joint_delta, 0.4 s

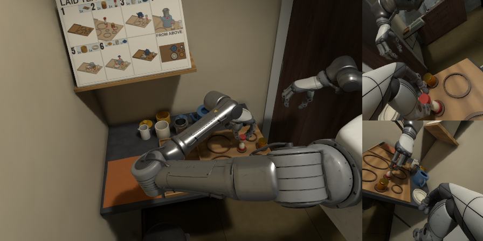R joints 34 56 -42 127 60 -54 7, 565 -142 1007, 9 15 -99, 52 84 17, 40, tips 14 23 134, 25 79 135, 6 79 135, -11 79 131. L joints 41 55 -49 126 79 -64 -19, 504 125 973, 0 0 -100, -5 100 0, 20, tips 15 -31 134, 26 -65 135, 7 -68 135, -11 -46 60. Torso joints 813. Base. Camera -147 487 1744, 73 -13 -67, -27 -96 -11

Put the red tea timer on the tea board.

R500500500500500500500501t500499500i500500500m500499500r500501500 L495497496496493504495485t499493499i500502499m500504499r500501500 B500500500
